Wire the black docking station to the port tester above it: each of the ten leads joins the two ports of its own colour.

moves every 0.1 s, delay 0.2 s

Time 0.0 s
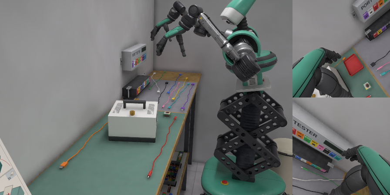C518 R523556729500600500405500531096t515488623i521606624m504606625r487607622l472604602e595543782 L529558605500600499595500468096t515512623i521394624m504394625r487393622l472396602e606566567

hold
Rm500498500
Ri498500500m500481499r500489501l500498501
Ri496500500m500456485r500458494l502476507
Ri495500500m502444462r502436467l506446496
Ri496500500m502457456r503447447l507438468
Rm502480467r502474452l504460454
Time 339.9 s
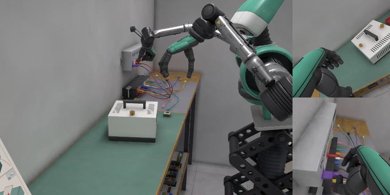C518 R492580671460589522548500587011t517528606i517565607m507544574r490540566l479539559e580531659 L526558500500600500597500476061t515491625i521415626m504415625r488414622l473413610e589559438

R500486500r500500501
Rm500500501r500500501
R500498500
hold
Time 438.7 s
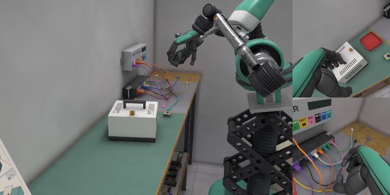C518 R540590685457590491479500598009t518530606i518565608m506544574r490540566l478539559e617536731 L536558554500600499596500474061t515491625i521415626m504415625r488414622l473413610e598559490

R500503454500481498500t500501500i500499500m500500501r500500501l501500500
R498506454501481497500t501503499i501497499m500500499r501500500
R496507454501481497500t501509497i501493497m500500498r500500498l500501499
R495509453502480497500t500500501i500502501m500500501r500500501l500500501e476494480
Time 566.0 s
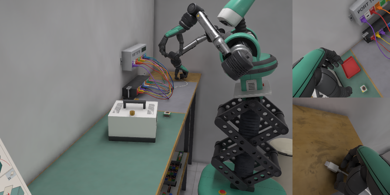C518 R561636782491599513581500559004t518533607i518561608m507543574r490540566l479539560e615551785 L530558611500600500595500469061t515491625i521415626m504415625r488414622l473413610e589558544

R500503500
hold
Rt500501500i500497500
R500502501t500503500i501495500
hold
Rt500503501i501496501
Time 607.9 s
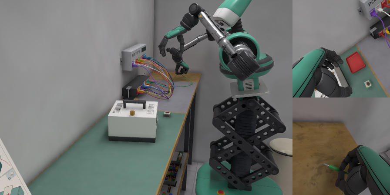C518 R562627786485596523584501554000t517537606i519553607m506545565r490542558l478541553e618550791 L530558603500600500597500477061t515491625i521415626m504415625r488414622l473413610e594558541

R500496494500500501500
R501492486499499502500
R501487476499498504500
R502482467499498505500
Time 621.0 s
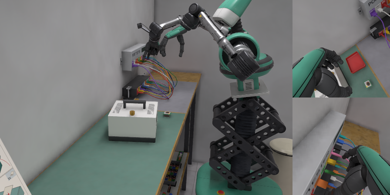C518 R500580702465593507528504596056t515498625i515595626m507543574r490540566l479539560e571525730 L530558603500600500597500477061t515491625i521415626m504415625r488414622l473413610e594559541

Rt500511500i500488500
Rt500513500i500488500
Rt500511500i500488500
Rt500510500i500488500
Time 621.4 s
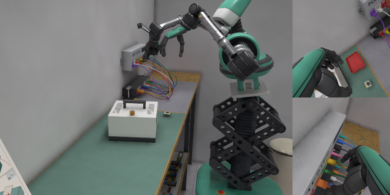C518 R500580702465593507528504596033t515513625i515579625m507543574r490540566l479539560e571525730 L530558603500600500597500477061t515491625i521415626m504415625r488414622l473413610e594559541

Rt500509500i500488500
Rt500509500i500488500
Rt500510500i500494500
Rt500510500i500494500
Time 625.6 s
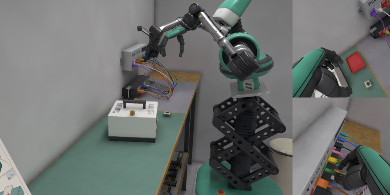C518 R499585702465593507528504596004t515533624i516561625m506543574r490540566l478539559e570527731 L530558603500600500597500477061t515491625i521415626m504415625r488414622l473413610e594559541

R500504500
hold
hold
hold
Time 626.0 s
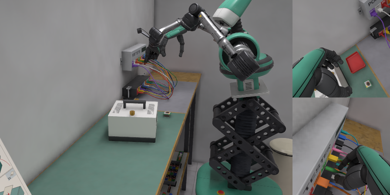C518 R499587702464593507528504596004t515533624i516561625m506543574r490540566l478539559e570528731 L530558603500600500597500477061t515491625i521415626m504415625r488414622l473413610e594559541

R499498500t500506500i500496500
R498497500
hold
Rt500505500i500496500
Rt501500500i500496501
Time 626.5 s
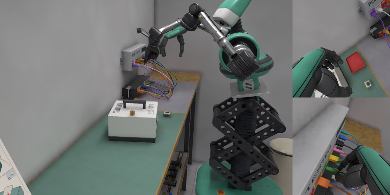C518 R499587702465593507528504596000t514537625i516557625m506543574r490540566l478539559e570528730 L530558603500600500597500477061t515491625i521415626m504415625r488414622l473413610e594559541

Ri501496500
R499500500t501501500i501495500
R497500500t501510498i501492497m500500499r500500499l501500499
R496500500t502515496i502489496m500500497r500500497l501500497
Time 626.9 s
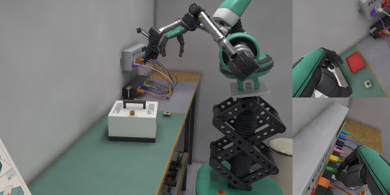C518 R499587702465593507528504596000t515538625i517554626m506543574r490540566l478539559e570528730 L530558603500600500597500477061t515491625i521415626m504415625r488414622l473413610e594559541

R496499501i502489495
R495499502t502515495i502486495m500500497r500500497
R494499502t503517493i503484493m500500497r500500497l500500498
R493500502t504519492i504481492m500500497l500500498
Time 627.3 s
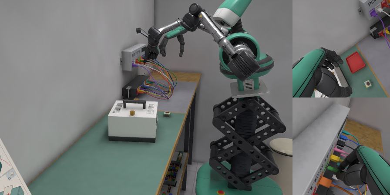C518 R498587702465593507528504596000t513542624i516553625m506543571r490540563l479539557e570528729 L530558603500600500597500477061t515491625i521415626m504415625r488414622l473413610e594559541

R493500502t505520491i504478490m500500497r500500497l500501498
R493499503t505521491i503476489m500500497r500500497l501501498
R494499503501500501500t506522490i505475488m500500497l500501498
Rm500500497r500501498l500501498
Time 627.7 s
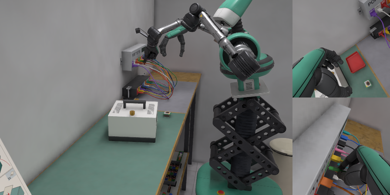C518 R497587702465594507528504596000t512544623i516554626m506543567r490540560l479540554e569529729 L530558603500600500597500477061t515491625i521415626m504415625r488414622l473413610e594559541

R494499502500500501500m500500497r500501498l500501498
Rt506521491i505476489
R497499502t505514494i503483492m500500501r500500501l501499501
R499499501t504500499i501496497m500498504l500499502
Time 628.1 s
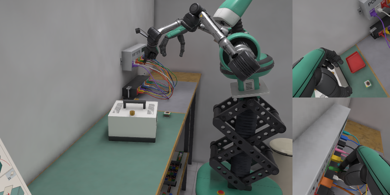C518 R497587702465593507528503596000t511544623i516554626m507544564r490541557l479541552e569529729 L530558603500600500597500477061t515491625i521415626m504415625r488414622l473413610e594559541

R500499500t503490501i499506500m500500507r500500505l500499504
Rt503489501i499508500r500499505l500499504
R501497500500502500500t503489502i499508501m500500504
R503497499500504500500t501495501m500500502
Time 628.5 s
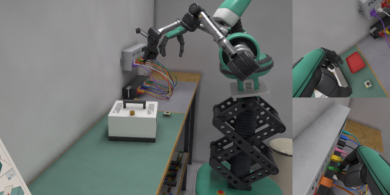C518 R497587702464593507528503596000t514537624i516558625m507543570r491540561l479540555e569528729 L530558603500600500597500477061t515491625i521415626m504415625r488414622l473413610e594559541

R503497498500505500500t500499500i500501500m500500502r500500502l500500502
R503497499500504500500m500500502
Ri500499500m500500502r500500502l500500502
R501499500500501500500
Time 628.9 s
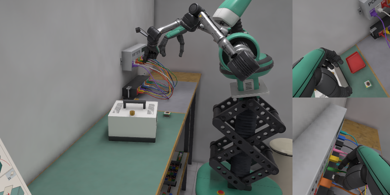C518 R498586702465593509534503594004t515533624i516561625m507543573r491540564l479539558e569529728 L530558603500600500597500477061t515491625i521415626m504415625r488414622l473413610e594559541

Rr499500501l500500501
hold
Rt500502500i500497500
R500499500t500504500i500495500
Rt500504500i501495500
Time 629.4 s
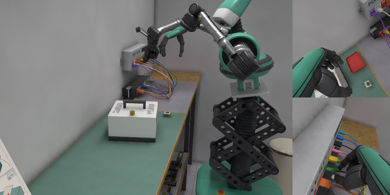C518 R499585702465593510534503594004t515533624i516561626m507543574r490540565l478539559e569529727 L530558603500600500597500477061t515491625i521415626m504415625r488414622l473413610e594559541

Rt500504500i501494500
Rt500504500i501494500
Rt500504500i500499499
Rt501509497i502489496
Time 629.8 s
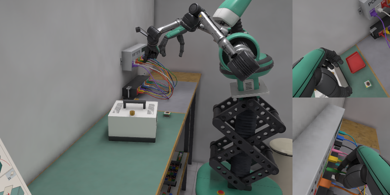C518 R499585702465593510534503594000t515537624i516556626m507543574r490540566l478539559e569528727 L530558603500600500597500477061t515491625i521415626m504415625r488414622l473413610e594559541

Rt503526489i505472487m500500498r500501498l501500498
Rt505538479i508459476m500500497r500500497
Rt506541475i509457471m500500497l501500497
Rm500500497r500500497
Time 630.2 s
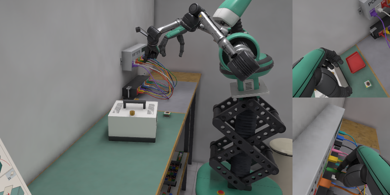C518 R499585702465593510534503594000t515539624i517554626m507543573r490540565l479540558e569528727 L530558603500600500597500477061t515491625i521415626m504415625r488414622l473413610e594559541

Rm500500497r500500497l501500498
Rm500500497l501500498
Ri510457471m500500497r500500497l500500498
Rt506537479i509459474m500500497l500500498
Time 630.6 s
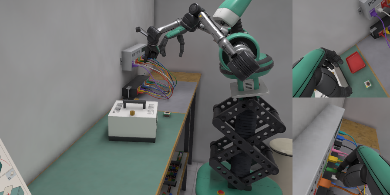C518 R499585702465593510534503594000t515541623i517554626m507543569r490540561l479540556e569529727 L530558603500600500597500477061t515491625i521415626m504415625r488414622l473413610e594559541

R499499500t505530485i507466481m500500497r500501497l500500498
R498499500500501500500t503523490i505473487m500500497r500501497l500501498
R496499500500502500500t503521491i505475488m500500497l500501498
R495500501500502500500t504525488i506470485m500501498r500501498e497507498
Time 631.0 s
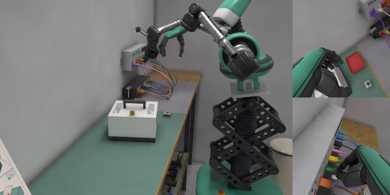C518 R498585702465593510535503594000t514541624i516554626m507543565r490540558l479540553e569529727 L530558603500600500597500477061t515491625i521415626m504415625r488414622l473413610e594559541

R494500501500502500500t505529486i507466482r500502499l500501499e496510499
R493500502500502501500t506533482i508463478m500502499e496509499
R492500502500502501500t507536480i509459475l500501499e498508500
R492500502t509538476i510456470r499501500e498507500
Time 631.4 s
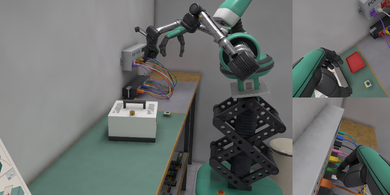C518 R498585702466593511538503593000t512541623i516555626m507544563r490542556l478541551e568532726 L530558603500600500597500477061t515491625i521415626m504415625r488414622l473413610e594559541

R493500502500501501500
R493500503t510537477
hold
hold
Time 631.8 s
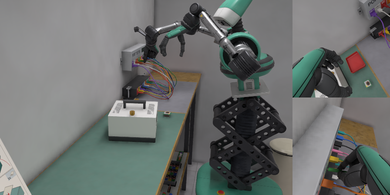C518 R497585702466593511539503592000t511544622i516556627m507545562r490543556l478542551e567534726 L530558603500600500597500477061t515491625i521415626m504415625r488414622l473413610e594558541

R494500503
R493501502e497505500
R493502501e497509500
Re497508501
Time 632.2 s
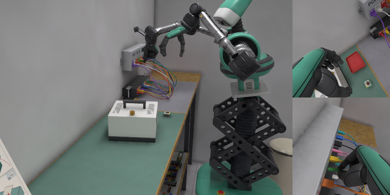C518 R497585702466593511540503592000t511545622i516557627m507545562r489543556l478542551e567534726 L530558603500600500597500477061t515491625i521415626m504415625r488414622l473413610e594558541

R493501502
R493502502
hold
hold
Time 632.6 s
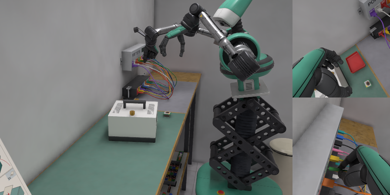C518 R497585701466593511540503592000t511546621i516558627m507545562r489543556l478542551e566536726 L530558603500600500597500477061t515491625i521415626m504415625r488414622l473413610e594559541

R497500502t510533480i510455472
R500499502t508523488i508463480m500500502r500500502l500499501e502493504
R501499502t505504498i503485493m500498507r500499504l501498506e503492502
R502498502500499500500t504489502i500502498m500497508r501498508e505489502
R502494502501498500500t504488502i500505499m499499508l501498507
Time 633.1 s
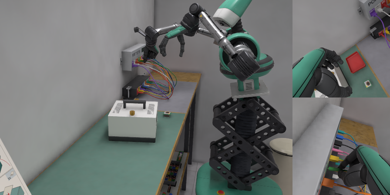C518 R497585702466593511540503592000t511545622i516557627m507545563r489543557l478541551e567534727 L530558603500600500597500477061t515491625i521415626m504415625r488414622l473413610e594558541

R502489502501498501500t503489502i499506500
R505486508502497501500m500501503r500500502e508483507
R507487517502497501500t500498500i499501500m500500502r500500502l500500501
R509491528502497500500t500501500
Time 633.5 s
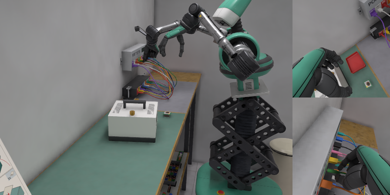C518 R498583702465593511537503593005t515532624i516561625m506544572r490541564l479539559e569529729 L530558603500600500597500477061t515491625i521415626m504415625r488414622l473413610e594559541

R510497537501497499500
R510500540501497499500
R509500537e515490528
R506501528500499500500e513490519
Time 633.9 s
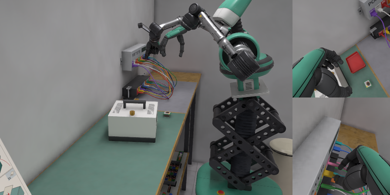C518 R502580715464592512533500594005t515532624i515561625m506544574r490541566l478539559e574525741 L530558603500600500597500477061t515491625i521415626m504415625r488414622l473413610e594559541

R503502517e509492510
R501502508
hold
hold
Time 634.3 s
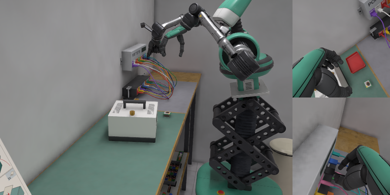C518 R504580725464592511531500595005t515532624i515561625m506544574r490541566l478539559e578522747 L530558603500600500597500477061t515491625i521415626m504415625r488414622l473413610e594558541

hold
R500502500501501500500
R500505499
R500508499501502499500
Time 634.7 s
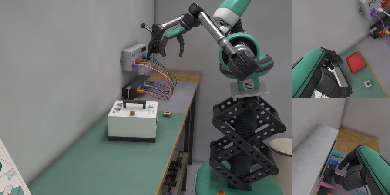C518 R504581725464592512531500595005t515532624i515561625m506544574r490541566l478539559e578522746 L530558603500600500597500477061t515491625i521415626m504415625r488414622l473413610e594558541

R500509499501503499500
R501508499501503500500
R501506499500502500500
R501503500500501500500
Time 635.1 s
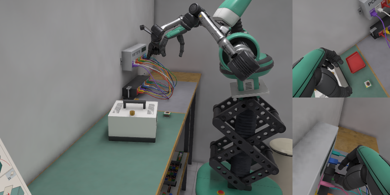C518 R504584725465593514535498594005t515532624i515561625m506544574r490541566l478539559e576524745 L530558603500600500597500477061t515491625i521415626m504415625r488414622l473413610e594558541

R500501500
hold
hold
Rt499505500i500496500
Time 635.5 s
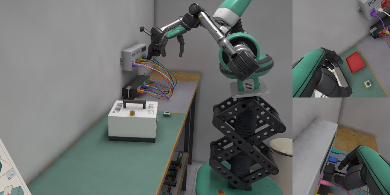C518 R504585725465592515536498593005t515532624i515561625m506544574r490541566l478539559e576524745 L530558603500600500597500477061t515491625i521415626m504415625r488414622l473413610e594558541

hold
R499499500t500505500i501496500
Rt500503499i500497499
R499499501500501500500t501509497i501491497m500500498r500500498l501501498
R498499501500502500500t500502500i500499500m500500501r499500500l501500500
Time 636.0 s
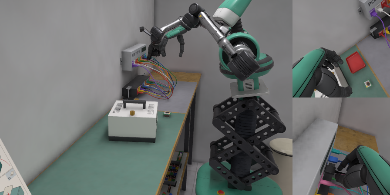C518 R504585725465592515536498593000t515537624i516557625m506544574r490541566l478539559e576524744 L530558603500600500597500477061t515491625i521415626m504415625r488414622l473413610e594558541

R497499501500503500500t501508498i501493498m500500499r500500499l500500499
R496499501500503500500t502515495i502487495m500500497r500500497l500500498
R496500501500504500500t503515494i503485494
R495500502500504500500t503509497i502491497m500500497l501501497
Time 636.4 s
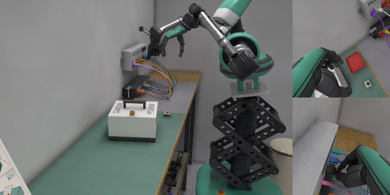C518 R503585725466593516539498592000t513539624i516555625m506544573r490541565l479539559e575525743 L530558603500600500597500477061t515491625i521415626m504415625r488414622l473413610e594558541

Rt503505499i501495499m500500497r500500497l501501498
Rm500500497l500501498
Rm500500497r500501498
Ri501494498m500500497r500501498l500501498
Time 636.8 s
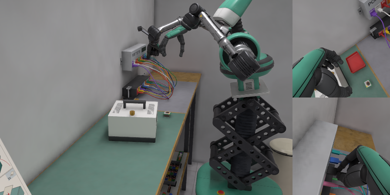C518 R503585725467593517543498590000t512540624i517555625m506544569r490541561l479540555e574526742 L530558603500600500597500477061t515491625i521415626m504415625r488414622l473413610e594558541

Rt503504499i500496499l500500499
R496502502t503503499i500497499m500501500r499500500
R494503503t503502500i500498500m500500502r499500502l500499502
Rm500500503
Rt504501500i500498499m500499503r500500503l501499503
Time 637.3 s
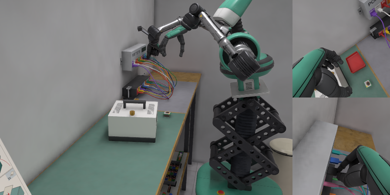C518 R503585725467593517543498590000t511540624i516555625m506544567r490541560l478540554e574526742 L530558603500600500597500477061t515491625i521415626m504415625r488414622l473413610e594558541

Rm500500503
Ri500498499r500499502
R496502503m500500502l500500501
R499501502t504499500i500499500r500500502l500500501
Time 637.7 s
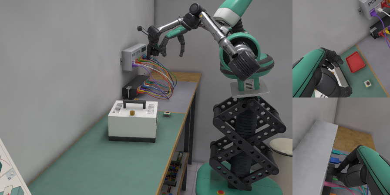C518 R502585725467593517543498590000t511540624i516555625m506544570r490541563l479539557e574526742 L530558603500600500597500477061t515491625i521415626m504415625r488414622l473413610e594558541

R501501500t504496501i500503500m500500502r500500502l500500502
R503500500500499500500t503494500i499506500m500500502r500500502
R503499500500498500500t503494501m500500502r500500502l500500502
R503494499t502493500i499505500m500500502
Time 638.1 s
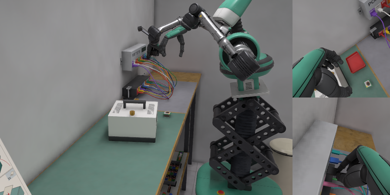C518 R503585725467593517542498591000t513538624i516557625m506544573r490541565l479539558e574525742 L530558603500600500597500477061t515491625i521415626m504415625r488414622l473413610e594559541

R503489500500498500500i500502500r500500501
R503488505500498500500t501497500
R504490511500498500500t500500501
R505494517500497500500t500501500
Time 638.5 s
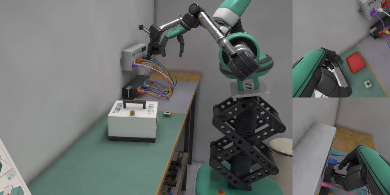C518 R504581726466593516539498592006t515531624i516561625m506544575r490541566l478539560e576523744 L530558603500600500597500477061t515491625i521415626m504415625r488414622l473413610e594558541

R505498520500497500500t500502500
R504506516
R502511508
R500514502
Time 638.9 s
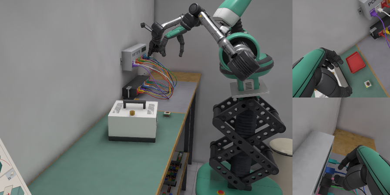C518 R506581733465593515536498593005t515532624i516561625m506544575r490541566l478539560e580522750 L530558603500600500597500477061t515491625i521415626m504415625r488414622l473413610e594558541

R499511500
R500507500
hold
hold
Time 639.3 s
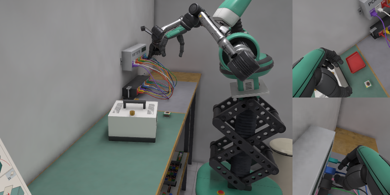C518 R506586733466593515536498593005t515533624i516561625m506544575r490541566l478539560e579524751 L530558603500600500597500477061t515491625i521415626m504415625r488414622l473413610e594559541

hold
R499499500t500502500i500498500
Rt500504500i500496500
Rt500504500
Rt500501500i500499500
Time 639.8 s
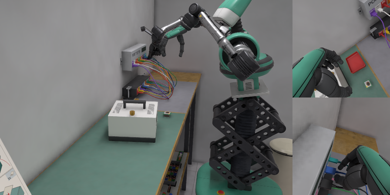C518 R506586733466593515536498593002t515534624i516560625m506544575r490541566l478539560e579524751 L530558603500600500597500477061t515491625i521415626m504415625r488414622l473413610e594558541

R499499499t500506498i501494498m500500499r500500499l501500499
R497499499500502500500t501513496i502488496m500500497r500500497l501500497
R496499500500503500500t502519493i503482493
R495499500500503500500t502511496i502489496m500500497r500500497
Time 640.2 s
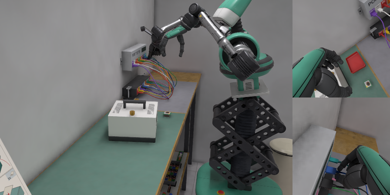C518 R505585733466593516537498593000t514538623i516555624m506544573r490541565l479539559e578524750 L530558603500600500597500477061t515491625i521415626m504415625r488414622l473413610e594558541

R494500501500503501500t502509497i501491497m500500497r500500497l501500498
R493501502500503501500t503504499i501496499m500500497l500500498
R494501502m500500497r500501498
R495501501500501500500l500501499
